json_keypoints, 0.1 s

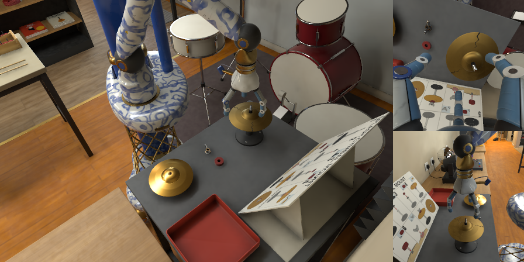R 379 314 184, 0 -1 -100, -6 100 -1, 113, tips 0 -65 147, 56 32 147, -56 32 147. Base. Camera 1015 -16 824, -67 16 -72, 33 94 -9
{"arm": {"points": [379.4, 314.5, 304.3, 383.0, 247.1, 184.7, 374.9, 380.2, 183.9], "thumb": [0.0, -65.0, 146.9], "index": [55.6, 32.3, 147.4], "middle": [-56.0, 32.4, 147.2]}, "base": [0.0, 0.0, 0.000]}

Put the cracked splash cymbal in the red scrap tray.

{"arm": {"points": [365.9, 342.4, 304.0, 370.3, 261.5, 184.0, 360.4, 423.3, 184.0], "thumb": [0.0, -80.0, 146.9], "index": [70.6, 41.3, 146.4], "middle": [-71.0, 41.4, 146.2]}}
